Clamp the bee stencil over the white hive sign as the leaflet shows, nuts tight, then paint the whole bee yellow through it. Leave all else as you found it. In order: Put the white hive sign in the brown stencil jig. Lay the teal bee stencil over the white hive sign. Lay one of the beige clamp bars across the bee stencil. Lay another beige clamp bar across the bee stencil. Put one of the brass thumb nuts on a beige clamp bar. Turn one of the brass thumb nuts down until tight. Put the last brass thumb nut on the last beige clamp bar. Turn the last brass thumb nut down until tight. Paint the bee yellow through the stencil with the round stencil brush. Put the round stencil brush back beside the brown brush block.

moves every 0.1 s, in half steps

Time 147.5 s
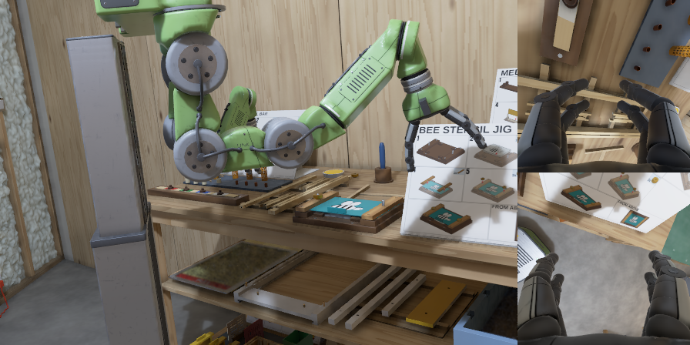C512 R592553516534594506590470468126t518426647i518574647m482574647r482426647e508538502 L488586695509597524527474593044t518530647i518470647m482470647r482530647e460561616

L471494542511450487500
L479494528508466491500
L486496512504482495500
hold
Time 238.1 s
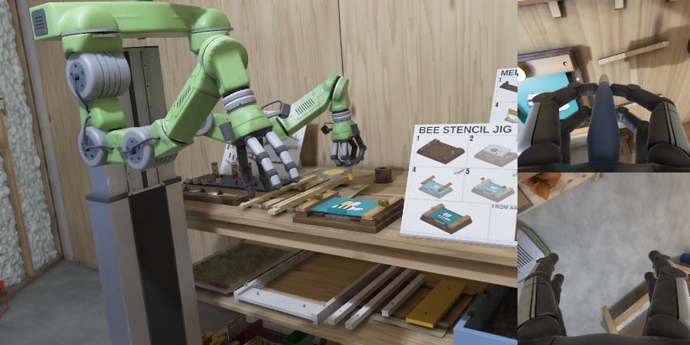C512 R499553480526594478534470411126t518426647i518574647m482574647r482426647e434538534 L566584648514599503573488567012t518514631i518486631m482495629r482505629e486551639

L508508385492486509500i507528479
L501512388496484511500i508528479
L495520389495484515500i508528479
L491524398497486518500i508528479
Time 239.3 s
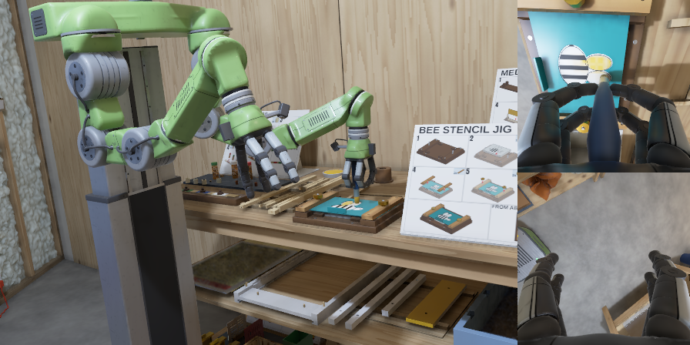C512 R499553480526594478534470411126t518426647i518574647m482574647r482426647e434538534 L566595617498600501562501578012t518514631i518486631m482495629r482505629e494553630

L505504505t499482487i508528478
L503504494i508528478
L498504489i508528479
L496504491t502482488i508527479
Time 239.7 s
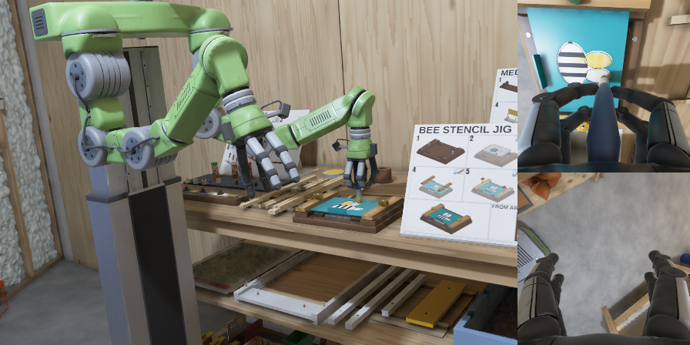C512 R499553480526594478534470411126t518426647i518574647m482574647r482426647e434538534 L567595616498600501563500578012t515515631i518486631m482495629r482505629e495553630

L496502499i508527479
L498504510i507527479
L497504516i507527479
L495504513i507528479
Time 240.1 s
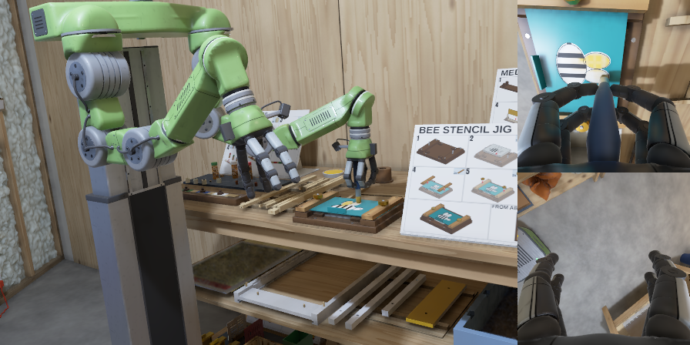C512 R499553480526594478534470411126t518426647i518574647m482574647r482426647e434538534 L567595617498600501562500578012t517514631i518486631m482495629r482505629e495553630

L497504504i507528479
L499504494i507528479
L496504487i507528479
Li507528479
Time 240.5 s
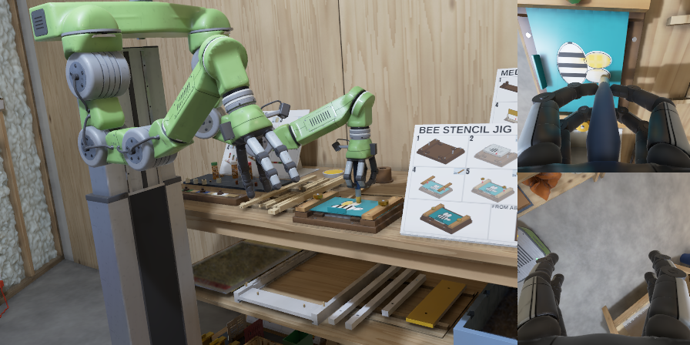C512 R499553480526594478534470411126t518426647i518574647m482574647r482426647e434538534 L567595616498600501563500578012t517514631i518486631m482495629r482505629e495553630

L496504499i507527479
L498504510i507527479
L497504514i507528479
L495504513i507528479
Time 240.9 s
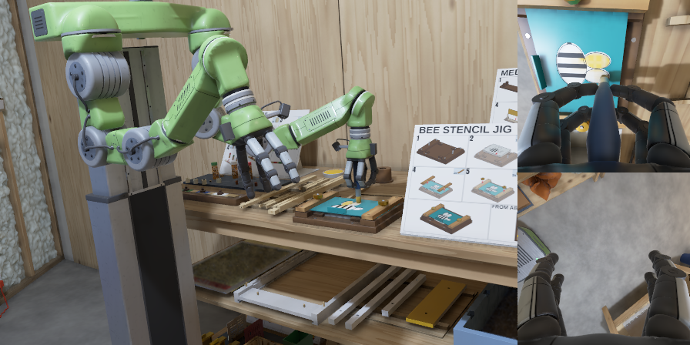C512 R499553480526594478534470411126t518426647i518574647m482574647r482426647e434538534 L567595617498600501563500578012t517514631i518486631m482495629r482505629e495553630

L497504504i507528479
L497504493i507528479
L496504489i507528479
L493504484i507527479
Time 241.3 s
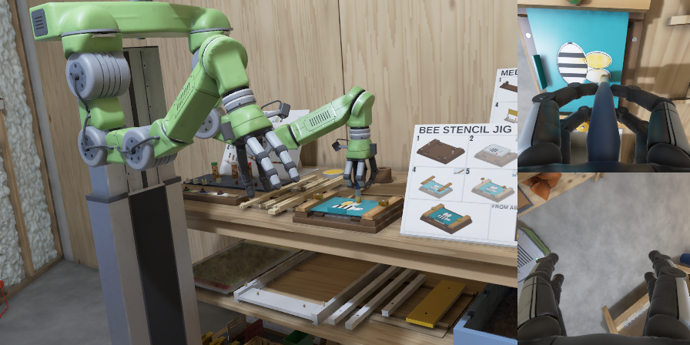C512 R499553480526594478534470411126t518426647i518574647m482574647r482426647e434538534 L566595616499600501563500578012t517514631i518486631m482495629r482505629e495553630

L487504481i507527479
L481504480i507527479
L477504481i507527479
L478504486i507527479
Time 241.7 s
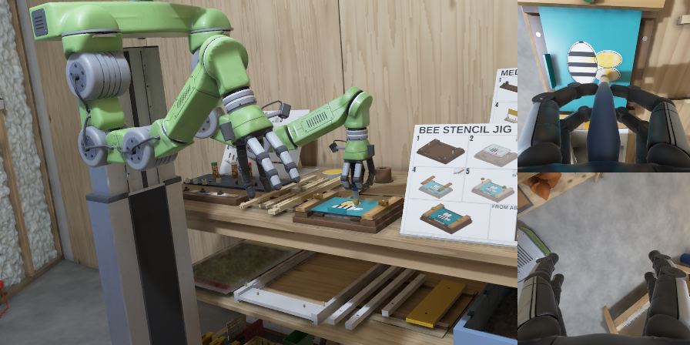C512 R499553480526594478534470411126t518426647i518574647m482574647r482426647e434538534 L564595612499600501563500578012t517514631i518486631m482495629r482505629e493554629

Lt501482487i507527479
Li507527479
Li507527479
Lt500482487i507528479
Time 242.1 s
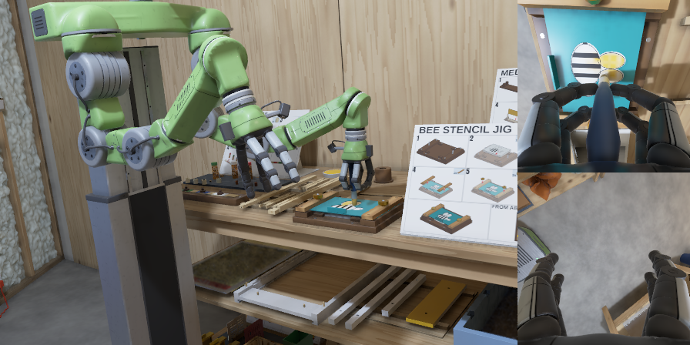C512 R499553480526594478534470411126t518426647i518574647m482574647r482426647e434538534 L563595612499600501563500578012t518514631i518486631m482495629r482505629e492554629

L493504503i507528479
L489504506i507528479
L488504512i507527479
L494504519i507528479
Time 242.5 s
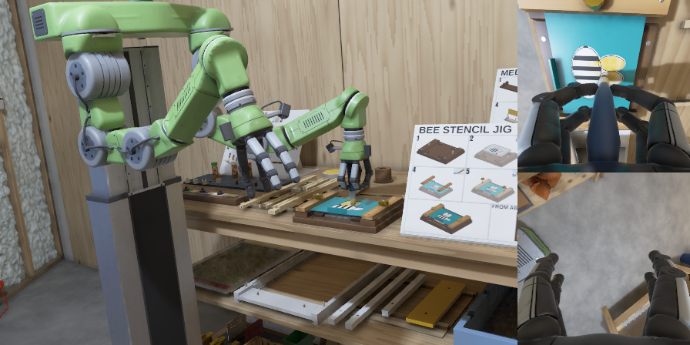C512 R499553480526594478534470411126t518426647i518574647m482574647r482426647e434538534 L561595613499600501563500578012t518514631i518486631m482495629r482505629e491554630

L504504523i507528479
L512504525i506528479
L516504523i506527479
L519504520i506528479
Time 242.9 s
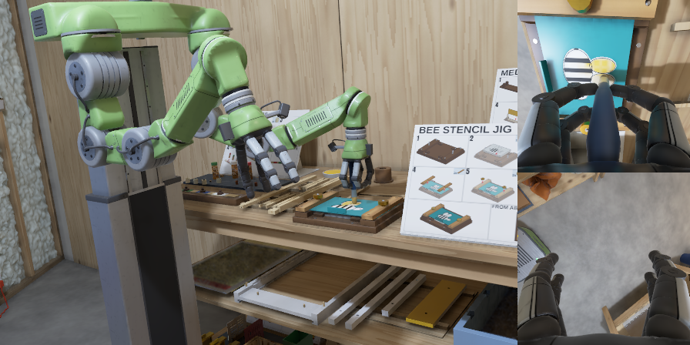C512 R499553480526594478534470411126t518426647i518574647m482574647r482426647e434538534 L564595617498600500562501578012t518514631i518486631m482495629r482505629e492554630

L518504512i506528479
L513504498i506528479
L503504486i506528479
L494504480i506528479
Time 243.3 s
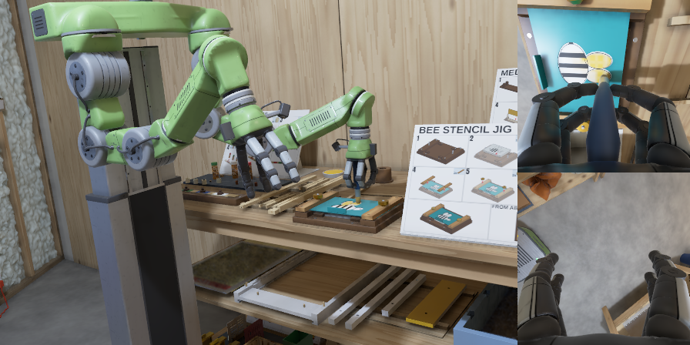C512 R499553480526594478534470411126t518426647i518574647m482574647r482426647e434538534 L566595616498600501563500578012t518514631i518486631m482495629r482505629e495553630

L486504479i506528479
L479504480i506527479
L477504483i506527479
L475504493i506527479
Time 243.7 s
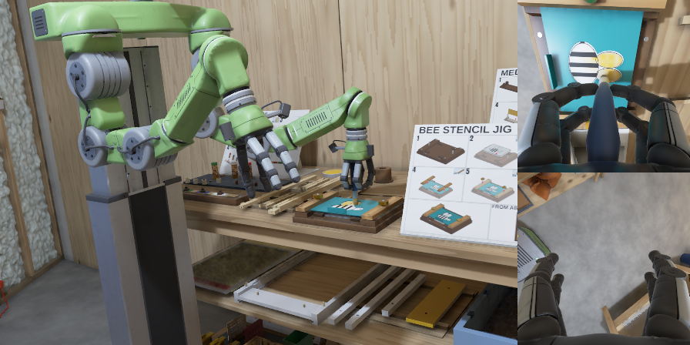C512 R499553480526594478534470411126t518426647i518574647m482574647r482426647e434538534 L563595612499600501563500578012t518514631i518486631m482495629r482505629e493554629

L479504502i506527479
L489504514i506528479
L500504522i506528479
L507504526i506528479
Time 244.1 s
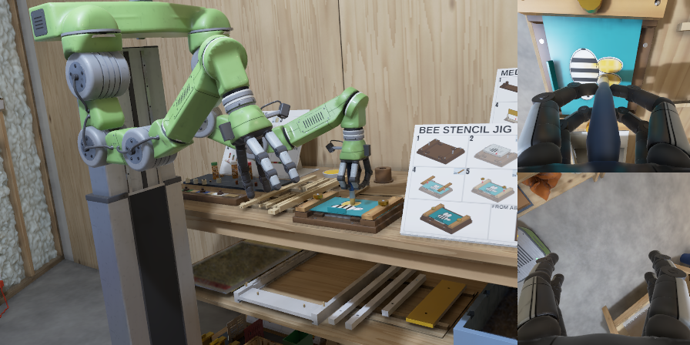C512 R499553480526594478534470411126t518426647i518574647m482574647r482426647e434538534 L562595615498600500563501578012t518514631i518486631m482495629r482505629e491554630

L514504523i506528479
L518504522i506528479
L519504516i506528479
L515504505i506528479
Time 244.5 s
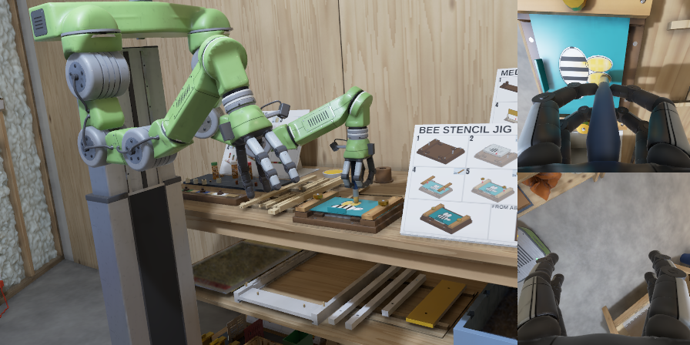C512 R499553480526594478534470411126t518426647i518574647m482574647r482426647e434538534 L565595617498600500562501578012t518514631i518486631m482495629r482505629e494554631

L508504491i506528479
L499504484i506528479
L490504480i506528479
L483504480i506527479
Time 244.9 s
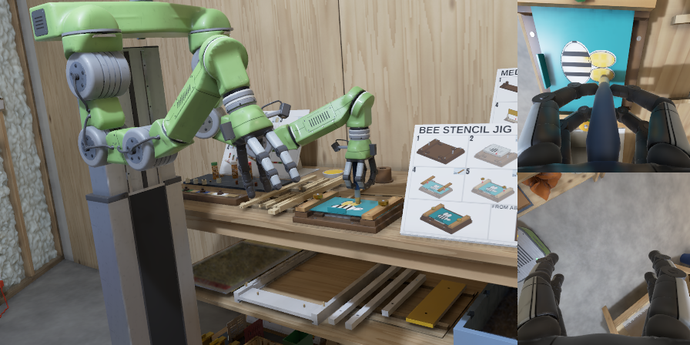C512 R500553480526594478534470411126t518426647i518574647m482574647r482426647e434538534 L565595614498600501563500578012t518514631i518486631m482495629r482505629e494554630

L477504481i506527479
L474504485i506527479
L477504491i506527479
L484504497i506527479
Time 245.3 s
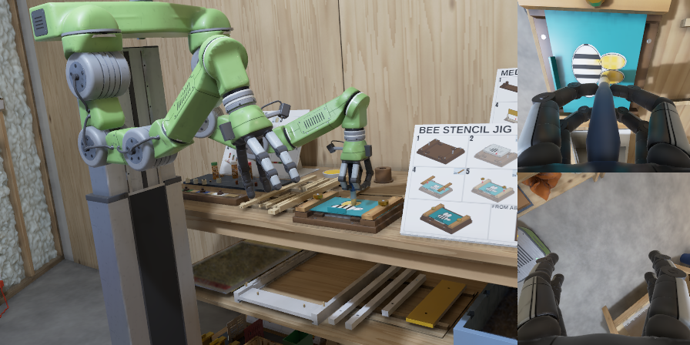C512 R499553480526594478534470411126t518426647i518574647m482574647r482426647e434538534 L562595612499600501563500578012t518514631i518486631m482495629r482505629e491554629

Li506527479
Li506527479
Li506528479
L496500501i506528479
L496492501i506528479
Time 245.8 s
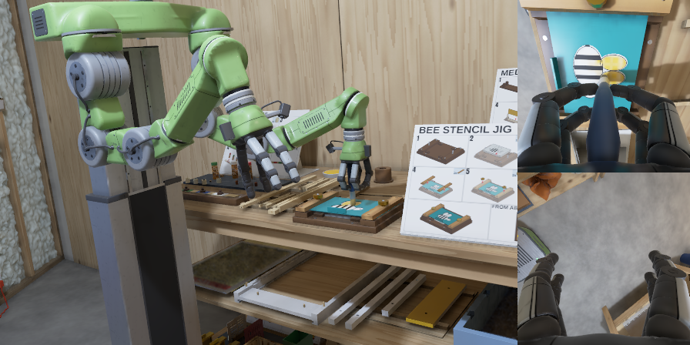C512 R499553480526594478534470411126t518426647i518574647m482574647r482426647e434538534 L561595612499600501563500578012t518514631i518486631m482495629r482505629e491554629

L493486497i506528479
L486488487i506528479
L481498482i506528479
L486510487i505528479
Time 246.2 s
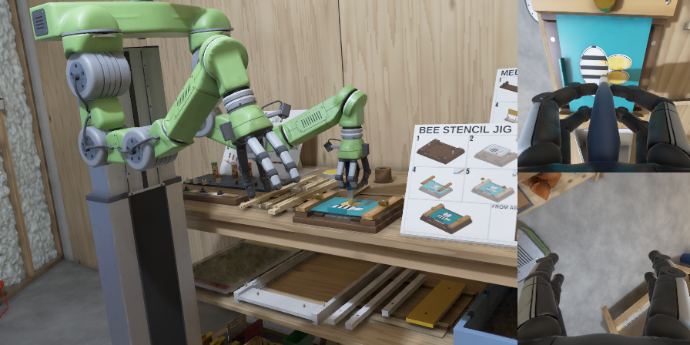C512 R499553480526594478534470411126t518426647i518574647m482574647r482426647e434538534 L559593609498600501563500578012t518514631i518486631m482495629r482505629e489554629

L496514491i505528479
L508508489i505528479
L510504490i505528479
L506504499i505528479
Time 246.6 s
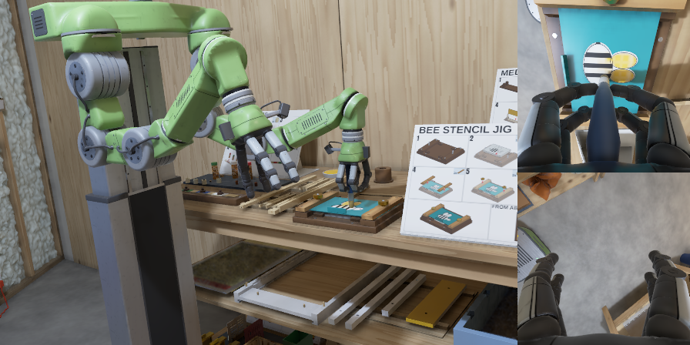C512 R499553480526594478534470411126t518426647i518574647m482574647r482426647e434538534 L560595607498600501563500578012t518514631i518486631m482495629r482505629e491555628

L498504510i505528479
L495504515i505528479
L493504515500500500500i505528479
L497504506i505528479
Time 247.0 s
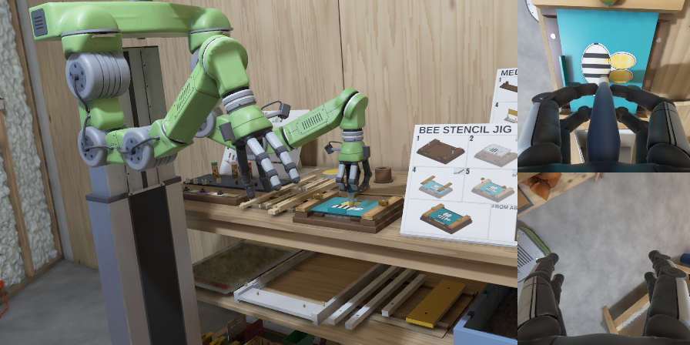C512 R499553479526594478534470411126t518426647i518574647m482574647r482426647e434538534 L560595609498600501563501578012t518514631i518486631m482495629r482505629e490555629

L501504494i505528479
L502504488i505528479
L502504490i505528480
L498504500i505528480
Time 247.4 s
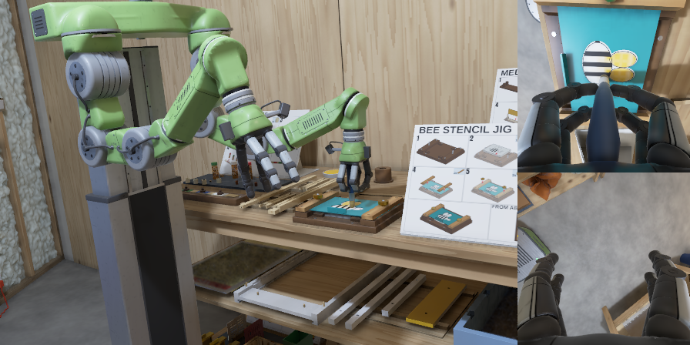C512 R499553480526594478534470411126t518426647i518574647m482574647r482426647e434538534 L560595607498600501563500578012t518514631i518486631m482495629r482505629e491555628

L496504509i505528479
L493504517i505528479
L493504515i505528479
L497504506i505528479
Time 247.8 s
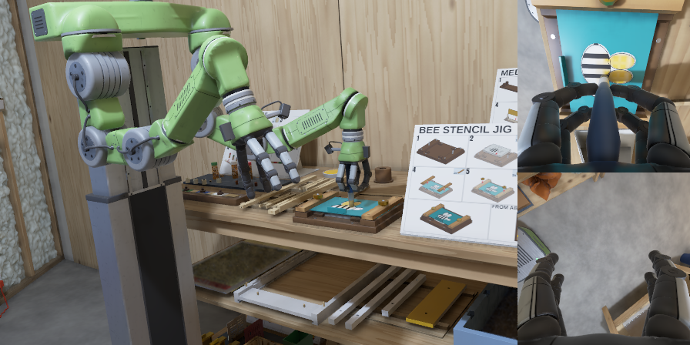C512 R499553479526594478534470411126t518426647i518574647m482574647r482426647e434538534 L560595609498600501563501578012t518514631i518486631m482495629r482505629e490555629

L501504494i505528479
L502504488i505528479
L502504490i505528480
L498504500i505528480
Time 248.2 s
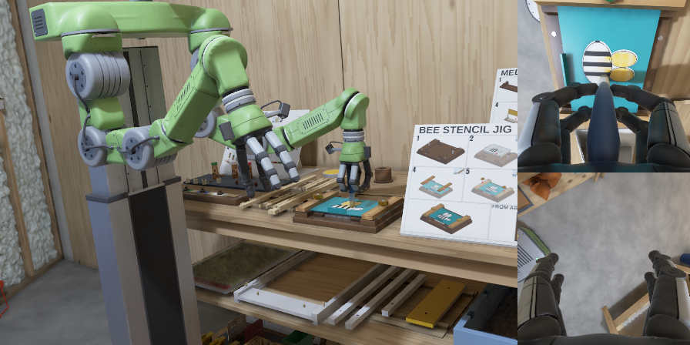C512 R499553480526594478534470411126t518426647i518574647m482574647r482426647e434538534 L560595607498600501563500578012t518514631i518486631m482495629r482505629e491555628

L496504509i505528480
L493504517i505528480
L490504520i505528479
L488504520i505528479
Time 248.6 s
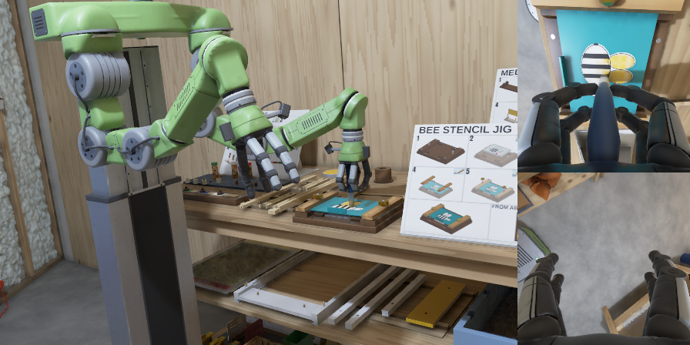C512 R499553479526594478534470411126t518426647i518574647m482574647r482426647e434538534 L560595609498600501563501578012t518514631i518486631m482495629r482505629e490555629

L487504516i505528479
L484504509i505528480
L486504499i505528480
L494504491i505528480
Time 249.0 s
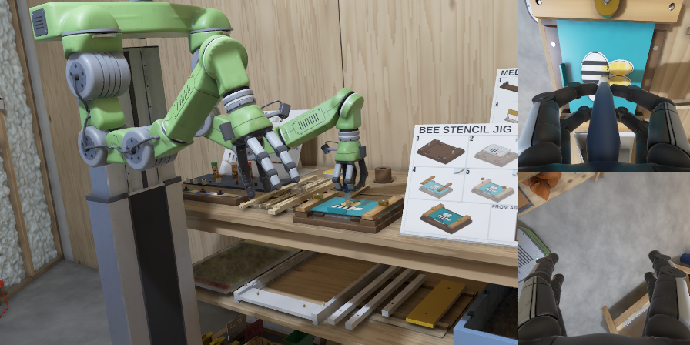C512 R499553480526594478534470411126t518426647i518574647m482574647r482426647e434538534 L557595611499600501563500578012t518514631i518486631m482495629r482505629e487555630

L502504490i505527480
L509504496i505527480
L510504502i505528480
L502504511i505528480
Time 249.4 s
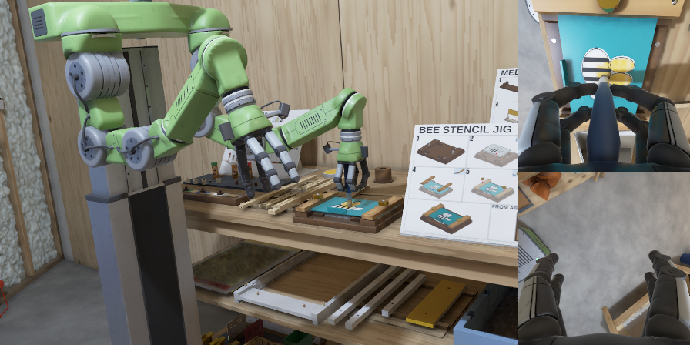C512 R499553480526594478534470411126t518426647i518574647m482574647r482426647e434538534 L559595609498600501563501578012t518514631i518486631m482495629r482505629e489555629

L495504513i505528479
L494504511i504528479
Li504528480
Li504528480
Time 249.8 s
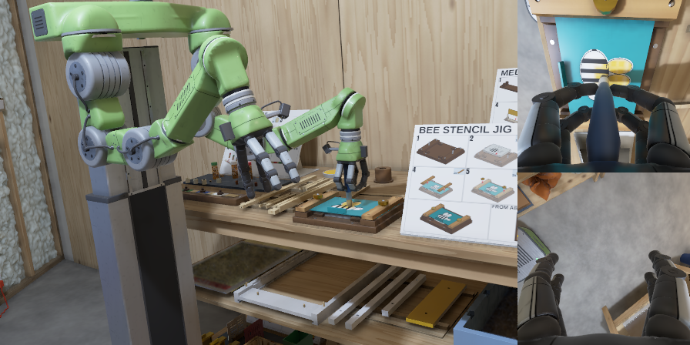C512 R499553480526594478534470411126t518426647i518574647m482574647r482426647e434538534 L559595611498600500563501578012t518514631i518486631m482495629r482505629e489555630

Li504528480
L497496506i504528480
L499478506i504528480
L504462519500502498500i504528479
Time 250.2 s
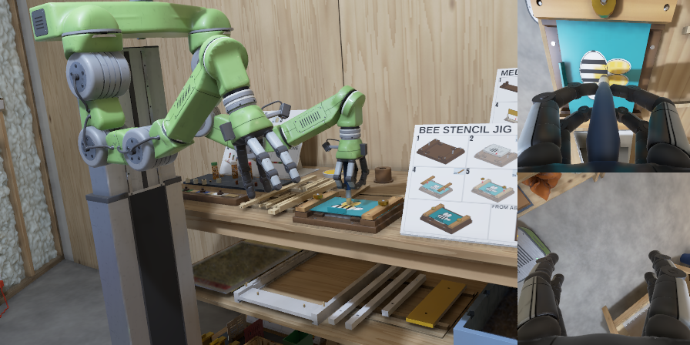C512 R500553480526594478534470411126t518426647i518574647m482574647r482426647e434538534 L559592611498600501563501578012t518514631i518486631m482495629r482505629e489554630

L515458550500506490500i504528479
L523464582499510485500i504528479
L524472598501514486500i504528479
L518478605502516488500i504528479
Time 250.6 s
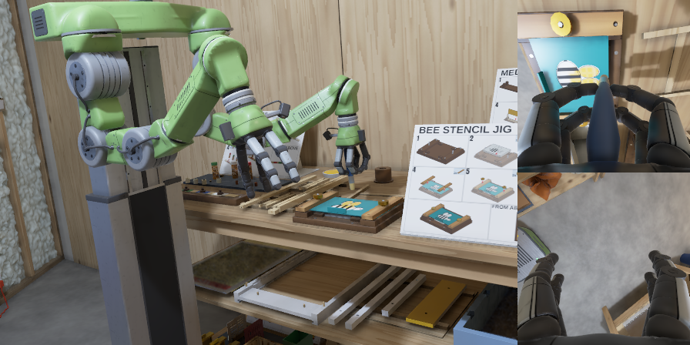C512 R499553480526594478534470411126t518426647i518574647m482574647r482426647e434538534 L564586628507600500569495573012t518514631i518486631m482495629r482505629e488551633

L507486609503514493500i504528479
L495492611503514494500i504528479
L485498609505514497500i504528479
L481498608509514498500i504528479
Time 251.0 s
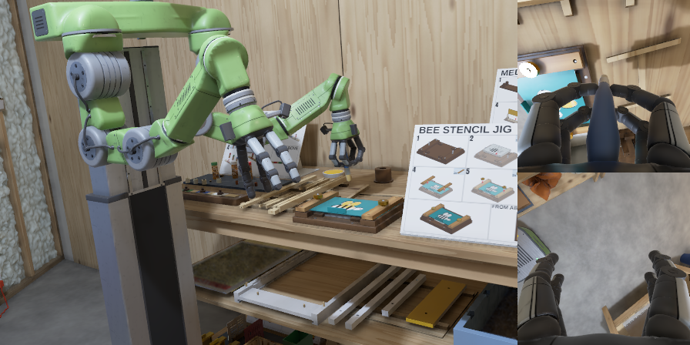C512 R500553480526594478534470411126t518426647i518574647m482574647r482426647e434538534 L563584651511599501576492565012t518514631i518486631m482495629r482505629e486551638

L479498610511514496500i504528479
L481498610509516494500i504528479
L485500611511516494500i504528479
L491500610511514494500i504528479
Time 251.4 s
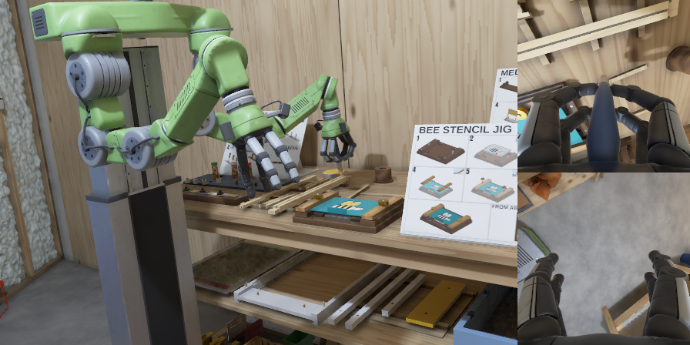C512 R499553480526594478534470411126t518426647i518574647m482574647r482426647e434538534 L561584674515599505582485555012t518514631i518486631m482495629r482505629e485551643

L495498609513514494500i504528479
L499498610513514494500i504528479
L499498610513514498500i504528479
L501498610510514500500i504528479
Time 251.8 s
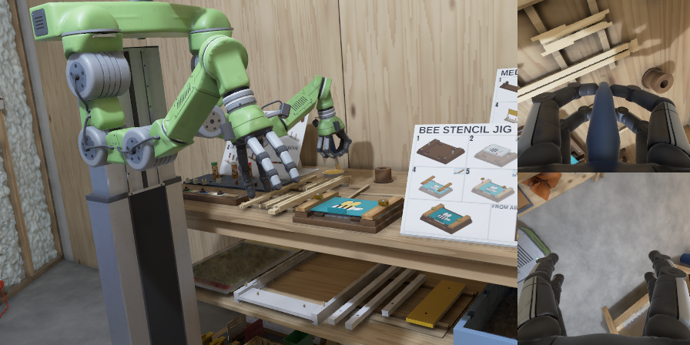C512 R500553480526594478534470411126t518426647i518574647m482574647r482426647e434538534 L561584697518598511587479545012t518514631i518486631m482495629r482505629e489550649

L501496610507514503500i504528479
L501498610505514507500i504528479
L501500612504514509500i504528479
L503504611500514512500i504528479
